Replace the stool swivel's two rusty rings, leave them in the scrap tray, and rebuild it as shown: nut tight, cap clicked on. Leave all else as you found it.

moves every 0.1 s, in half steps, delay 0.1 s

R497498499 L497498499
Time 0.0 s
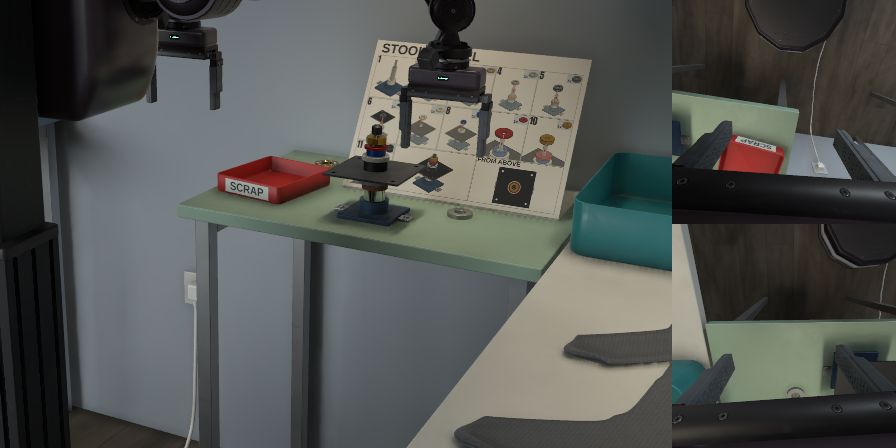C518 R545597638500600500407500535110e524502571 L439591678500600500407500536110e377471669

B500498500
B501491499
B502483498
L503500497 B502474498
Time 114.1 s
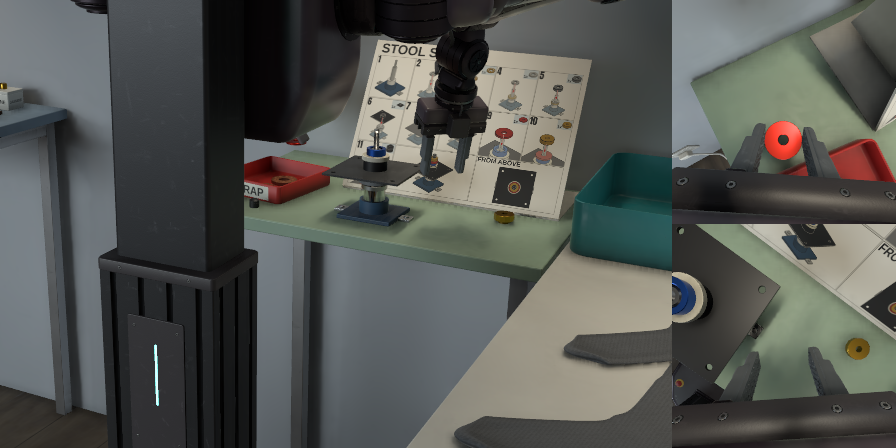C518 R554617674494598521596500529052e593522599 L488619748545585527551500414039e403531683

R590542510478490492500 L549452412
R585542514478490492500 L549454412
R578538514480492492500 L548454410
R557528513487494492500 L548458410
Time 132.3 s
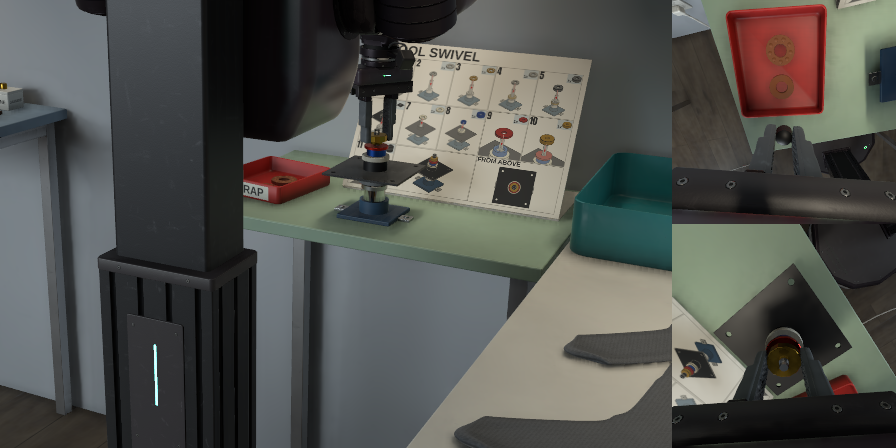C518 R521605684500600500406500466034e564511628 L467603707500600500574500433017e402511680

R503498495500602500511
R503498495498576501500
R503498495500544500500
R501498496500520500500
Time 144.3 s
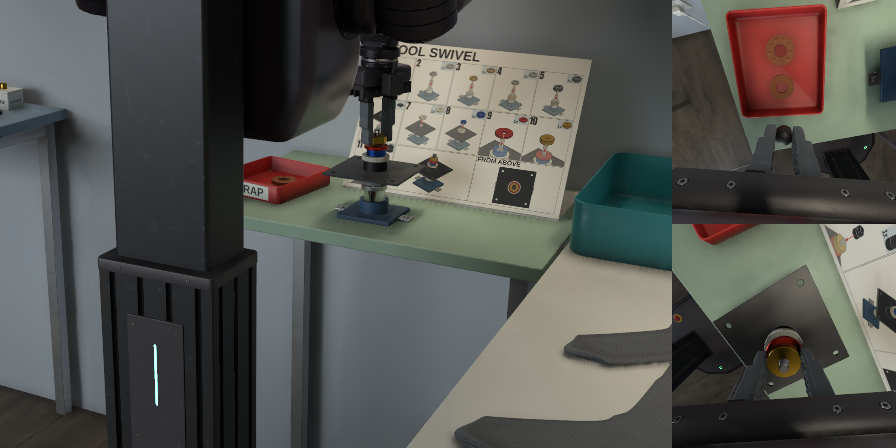C518 R521605683500600499588500548035e563508628 L467603707500600500574500433017e402511680

R501498497502610499500
R501498497502610499500e503514503
R501498497500610500500e499506503
R501498497500610500500e494496502
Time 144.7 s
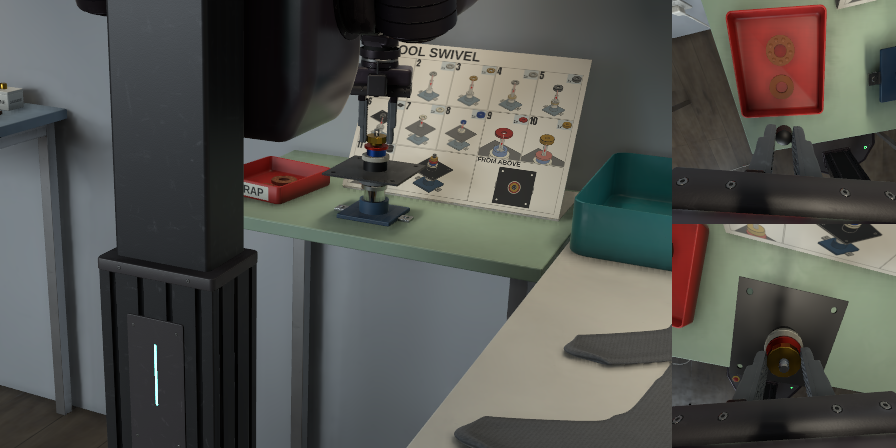C518 R521605683500600500594500467035e564511628 L467603707500600500574500433017e402511680

R503498497500608500500
R503498497500608500500e497502503
R503498497499610498500e493500504
R501498497499610498500e491500505
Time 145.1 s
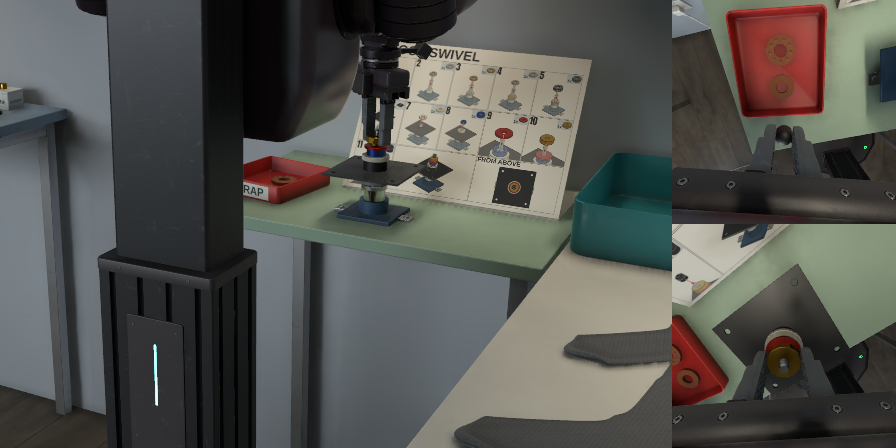C518 R521606683500600500539500408035e564511628 L467603707500600500574500433017e402511680

R501498497500610500500e495502504
R503498497500610500500e495500504
R503498497500610500500e496498501
R503498497499608498500e495504504
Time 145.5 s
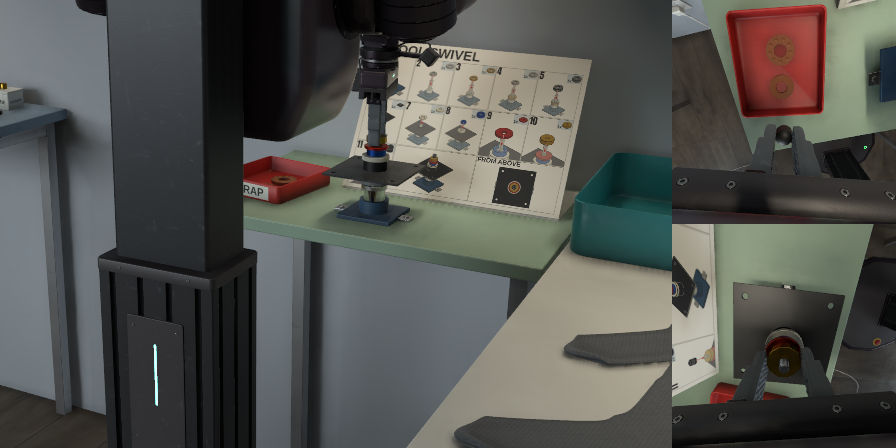C518 R521606684500600500458500409035e564511628 L467603707500600500574500433017e402511680

R503498497500610500500e495502504
R501498497500610500500e497502503
R501496497500610500500e494496502
R501496497500610500500
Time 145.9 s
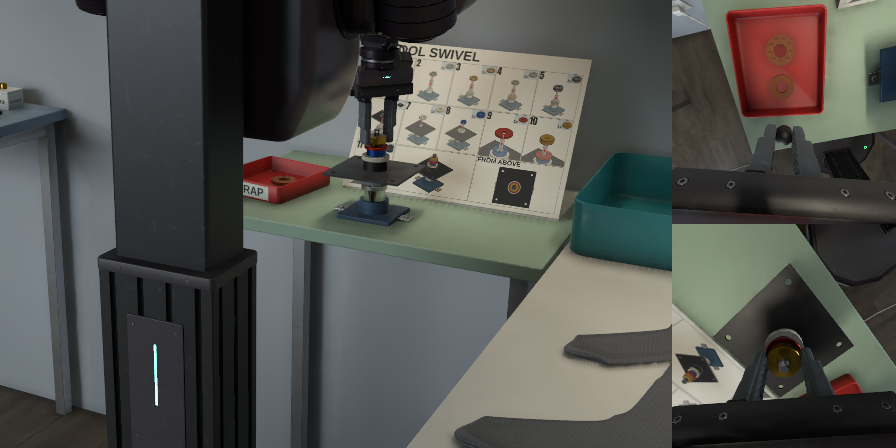C518 R521606684500600500404500471035e564511628 L467603707500600500574500433017e402511680

R501496497500604500510e503518503
R503496497500576500500
R503496497500544500500
R503498497500520500500
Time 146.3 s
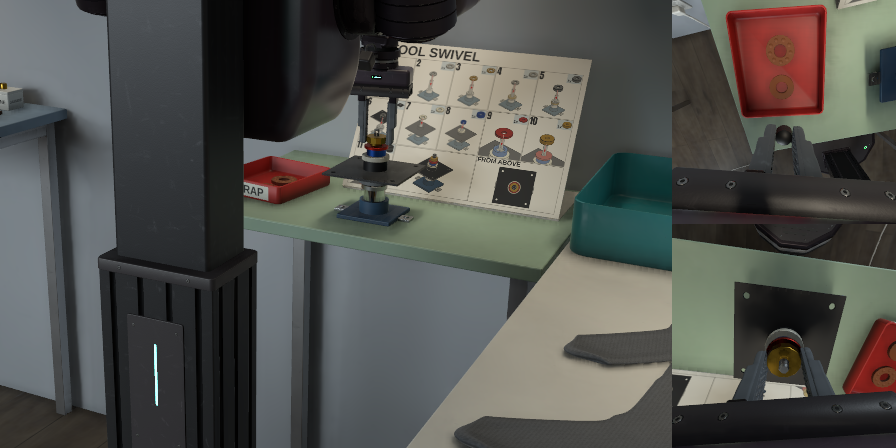C518 R521606684500600500404500528040e565514628 L467603707500600500574500433017e402511680

R501500496500504500500
R499502496500486500500
R499500496500466500500
R499498496500434500500e490482501
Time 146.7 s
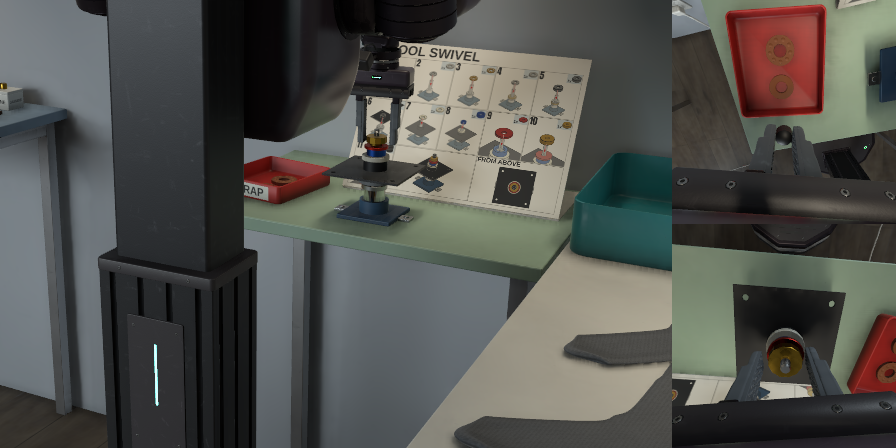C518 R522606683500600500402500519045e565514628 L467603707500600500574500433017e402511680

R499498496500406500500
R501498497500394500500
R501498497500392500500e484474501
R501500497500390500500
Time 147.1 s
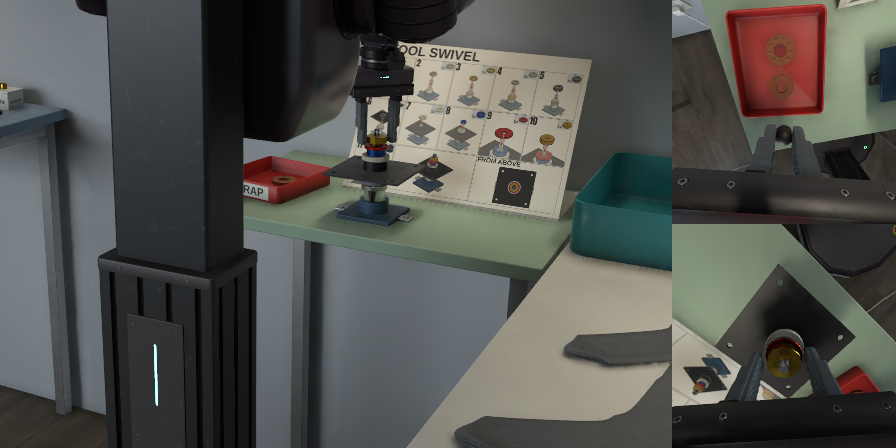C518 R521606683500600500416500446045e563508628 L467603707500600500574500433017e402511680

R501500497500390500500e481472500
R501498496500390500500
R501496497500392500500
R501498497500392500500e477474499
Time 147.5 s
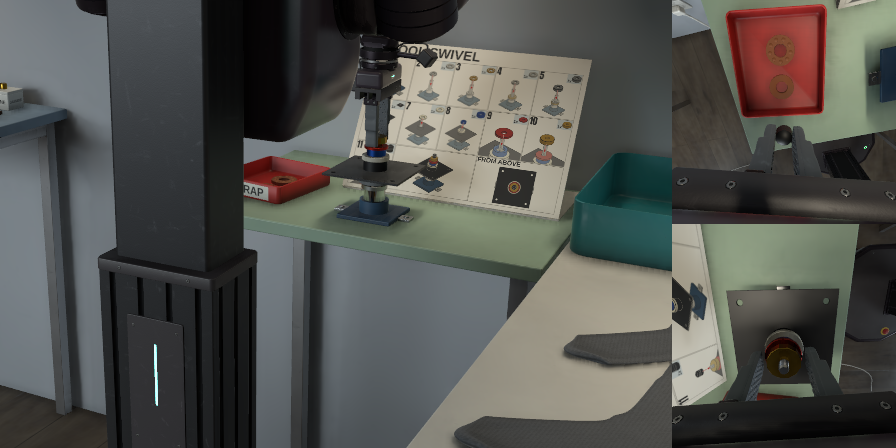C518 R521606684501600500484500401045e559502627 L467603707500600500574500433017e402511680

R501500496501390502500
R501498496501390502500e485486501
R501498497500392500500e491500505
R501498497500392500500e495504504
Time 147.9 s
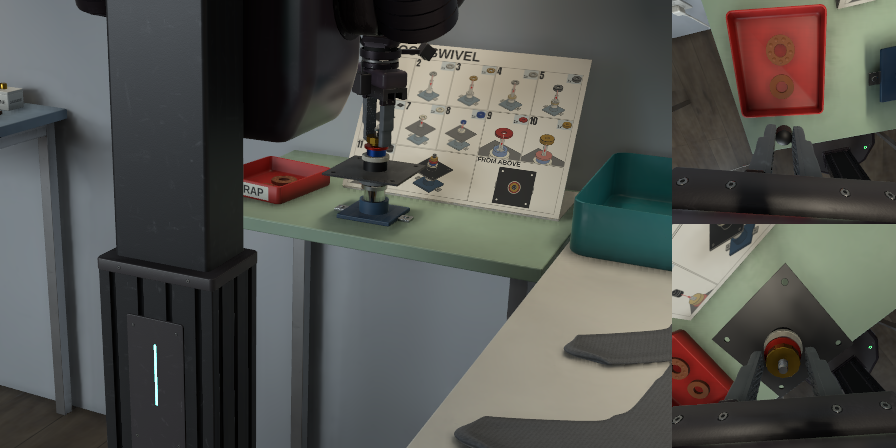C518 R521606683500600500563500422045e556498627 L467603707500600500574500433017e402511680

R501498497500390500500e497504503
R501498497500390500500e497502503
R499498498500390500500e497502503
R501500497500392500500e497502503
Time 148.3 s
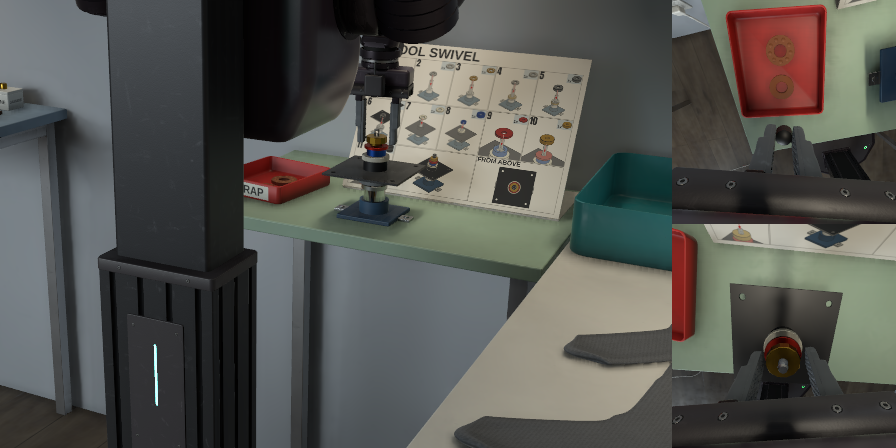C518 R521606683500600500600500495045e556497627 L467603707500600500574500433017e402511680

R501500497500392500500e501506502
R501498497501390502500e501506502
R501498497501390502500e496500501
R501498496500392500500e495500504
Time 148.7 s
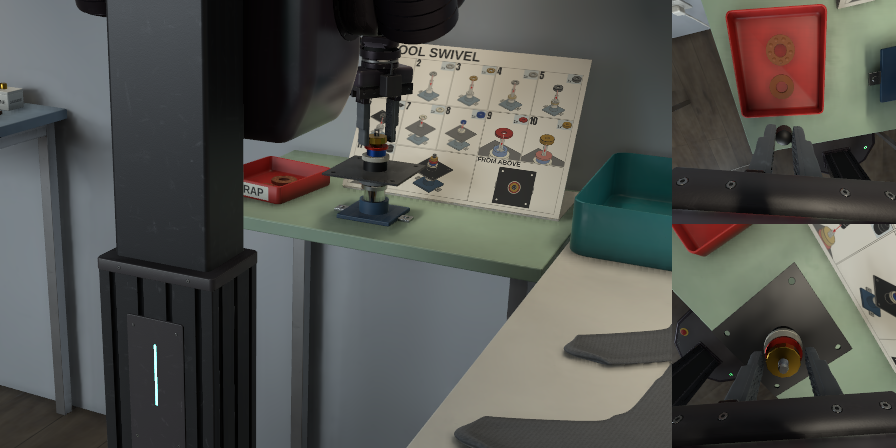C518 R521606684500600500571500571045e556497627 L467603707500600500574500433017e402511680

R501498496500392500500e497506505
R501500497500390500500e499506504
R501500497500390500500e497504503
R501498497500390500500
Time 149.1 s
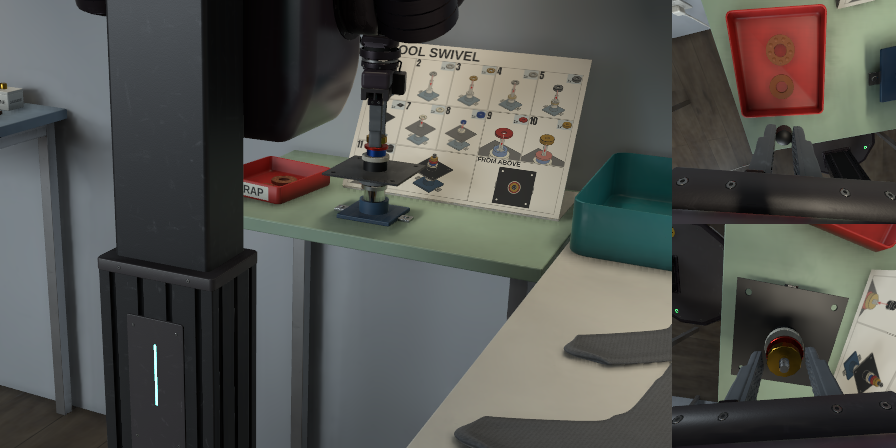C518 R521606683500600500496500600045e556497627 L467603707500600500574500433017e402511680

R501498497500396500479
R499498496500424500500
R499498496500456500500
R503498497500480500500
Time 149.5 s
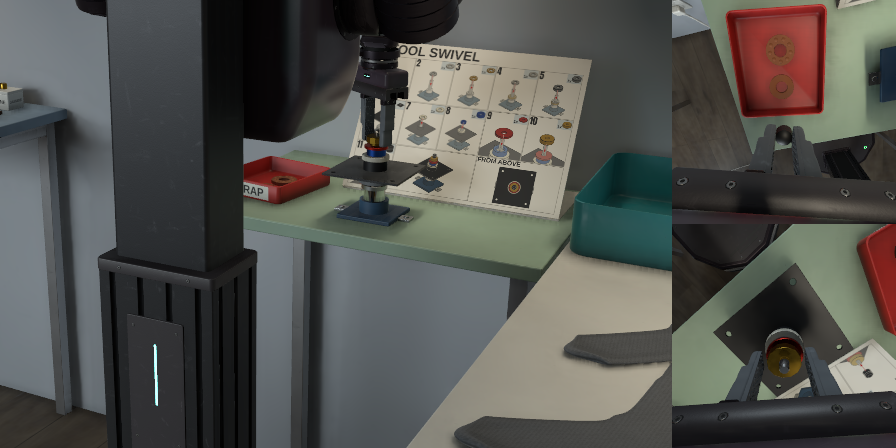C518 R521606683500600500441500581034e552493626 L467603707500600500574500433017e402511680

R503498497
hold
hold
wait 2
R503498497500516500500
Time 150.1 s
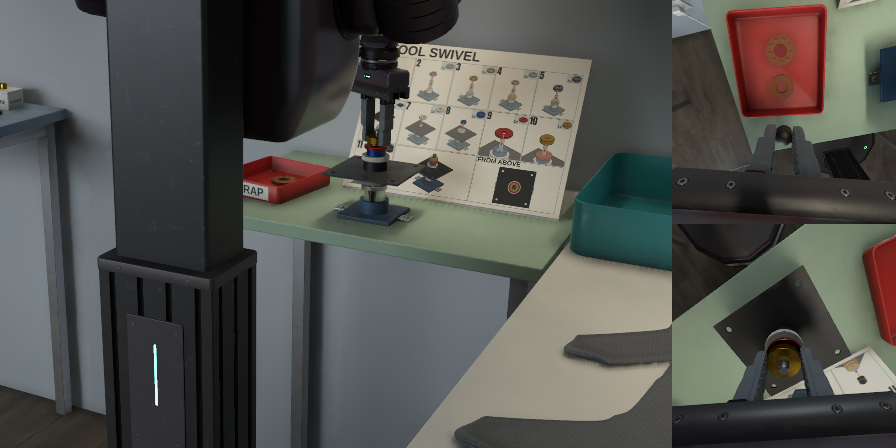C518 R521606683500600500439500579034e552493626 L467603707500600500574500433017e402511680

R503498497500534500500
R503498497500562500500
R503498497500590500500
R503498497500602500500
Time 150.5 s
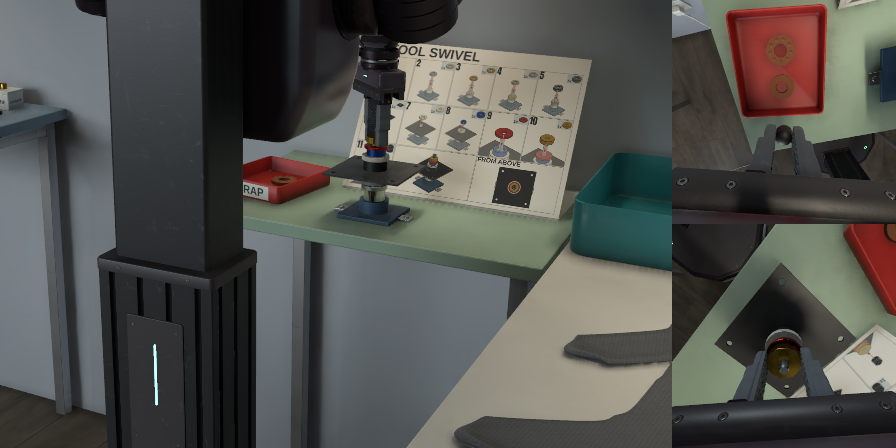C518 R521606683500600500479500598034e555497627 L467603707500600500574500433017e402511680

R503498497500602500500
R503498497500602500500
R503498497500604500500
R503498497500604500500
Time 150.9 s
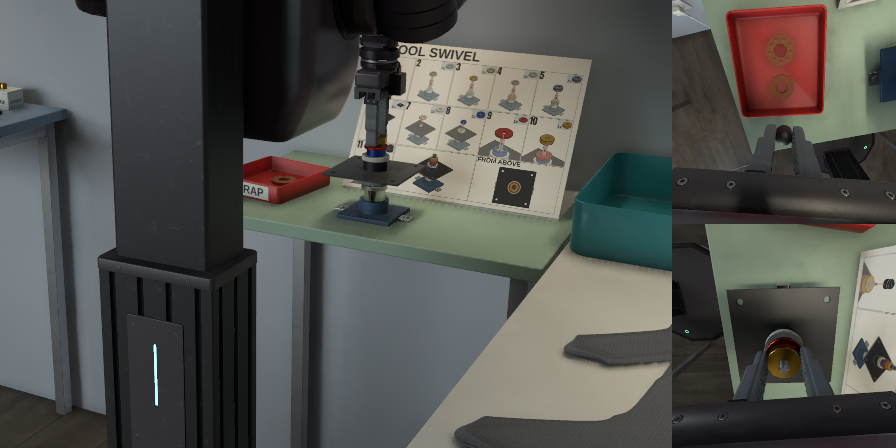C518 R521606684500600500554500584034e560503627 L467603707500600500574500433017e402511680

R503498497500604500500
R503498495500602500500
R503498495500602500500
R503498495500602500500e506522504
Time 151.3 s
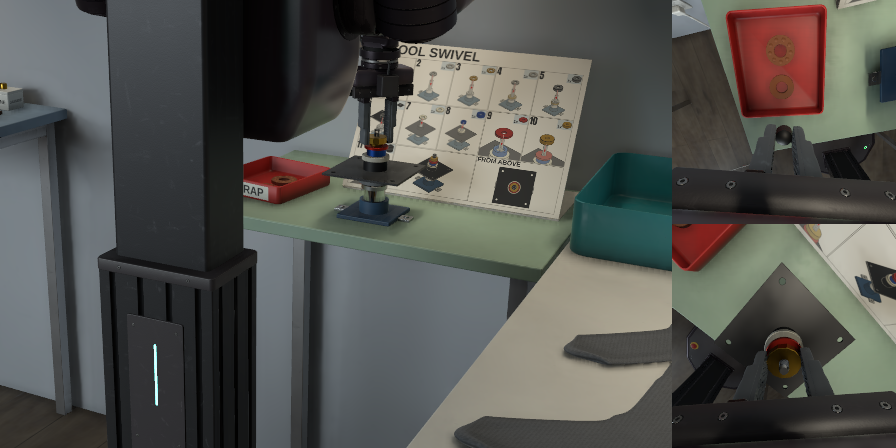C518 R521606684500600500598500522034e564510628 L467603707500600500574500433017e402511680

R503498495499602498500
R503498495499602498500e497506503
R503498495499602498500e493502504
R503498495499602498500e493500504
